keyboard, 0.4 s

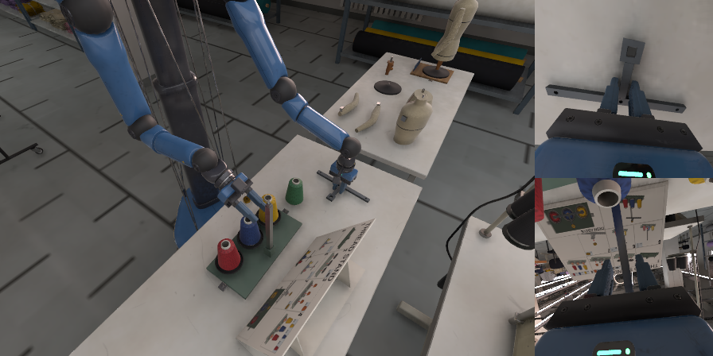R -34 667 475, 71 47 -52, 59 0 81, 40. L 286 871 741, 0 100 0, -74 0 67, 22. Base. Camera 884, -1 74 68, 100 1 0

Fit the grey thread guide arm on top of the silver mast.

L> a1 r5 s1 e1 x22
